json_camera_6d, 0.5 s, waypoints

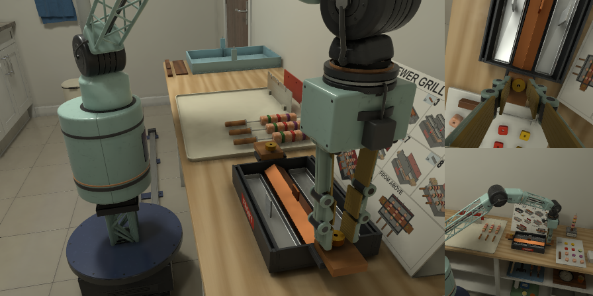R 182 127 574, 3 89 45, 95 -17 27, 35. Base. Camera 482, -3 -89 -45
{"arm": {"position": [0.182, 0.127, 0.574], "rotation": [-0.322, -0.420, 0.848, 0.946, -0.173, 0.274], "gripper": 0.035}, "base": [0.000, 0.000, 0.000]}

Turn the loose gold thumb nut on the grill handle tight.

{"arm": {"position": [0.182, 0.128, 0.574], "rotation": [-0.326, -0.420, 0.847, 0.945, -0.174, 0.277], "gripper": 0.000}, "base": [0.000, 0.000, 0.000]}
